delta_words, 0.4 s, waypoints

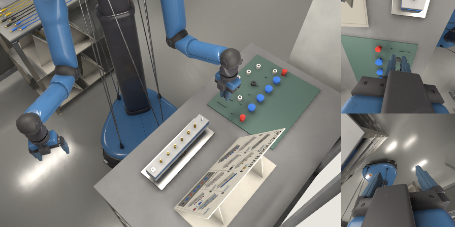R -500 1072 516, 0 100 0, -96 0 -27, 94. L 193 1068 771, 4 100 -2, -69 4 73, 17. Base. Camera 1207, -3 84 54, 100 4 0

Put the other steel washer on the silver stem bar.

L left 75 down 2 near 63 ccw 3 tipleft 1 close 3 B500500500
